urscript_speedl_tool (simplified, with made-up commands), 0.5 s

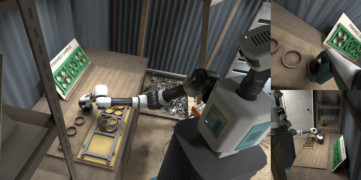R -232 919 824, -2 100 0, -89 -2 45, 35, tips 15 12 124, 15 81 125, 6 43 71, -10 40 63, -21 39 57. Base. Camera 959, 6 66 75, 100 -9 0

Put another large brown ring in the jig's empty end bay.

speedl(in_tool([0.036, -0.061, -0.079, 0.01, 0.01, -0.39]), a=5)
rq_move(201)
set_thumb([0.001, 0.008, 0.000])
set_index([0.000, -0.007, -0.001])
set_middle([0.000, 0.000, -0.010])
set_ring([0.000, 0.000, -0.008])
set_little([0.000, 0.002, -0.008])
set_base([0.000, 0.000, 0.000])
